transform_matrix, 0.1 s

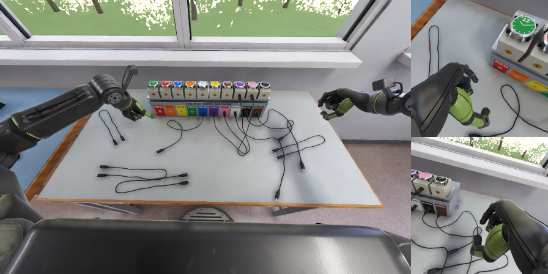R 470 -413 191, 14 41 -90, 98 -16 8, 13, tips 17 27 106, 17 67 108, 6 43 74, -10 40 66, -21 39 60. L 508 256 109, 8 -52 -85, -55 -73 40, 39, tips 15 -10 116, 15 -84 117, 6 -43 74, -10 -40 66, -22 -40 59. Base. Head 1 56. Camera 94 1 558, 56 1 -83, 2 -100 0
right matrix: 0.115 0.983 0.144 0.470 0.899 -0.165 0.405 -0.413 0.422 0.083 -0.903 0.191; gripper: 0.013; thumb: 0.017 0.027 0.106; index: 0.017 0.067 0.108; middle: 0.006 0.043 0.074; ring: -0.010 0.040 0.066; little: -0.021 0.039 0.060
left matrix: 0.829 -0.553 0.085 0.508 -0.435 -0.732 -0.524 0.256 0.352 0.397 -0.848 0.109; gripper: 0.039; thumb: 0.015 -0.010 0.116; index: 0.015 -0.084 0.117; middle: 0.006 -0.043 0.074; ring: -0.010 -0.040 0.066; little: -0.022 -0.040 0.059
base: 0.000 0.000 0.000
head: 0.021 0.970

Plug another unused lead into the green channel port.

right matrix: 0.115 0.983 0.145 0.470 0.899 -0.165 0.406 -0.413 0.423 0.083 -0.902 0.191; middle: 0.007 0.044 0.074; little: -0.021 0.039 0.059
left matrix: 0.736 -0.677 0.020 0.497 -0.573 -0.638 -0.513 0.283 0.360 0.366 -0.858 0.109; thumb: 0.015 -0.009 0.116
